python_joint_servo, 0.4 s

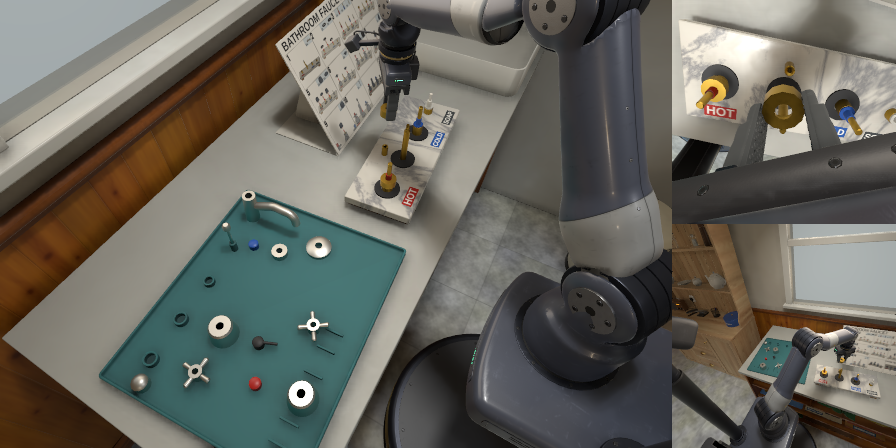R joints 30 43 65 1 72 -64, 527 -272 181, 1 1 -100, 55 -84 0, 35. Torso joints 497. Base. Camera 250 404 749, 31 -50 -81, -86 -51 -2
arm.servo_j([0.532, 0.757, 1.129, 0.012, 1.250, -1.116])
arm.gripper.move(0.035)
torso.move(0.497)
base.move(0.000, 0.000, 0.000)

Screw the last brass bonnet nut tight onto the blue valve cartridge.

arm.servo_j([0.707, 0.853, 0.993, 0.007, 1.289, -1.097])
arm.gripper.move(0.000)
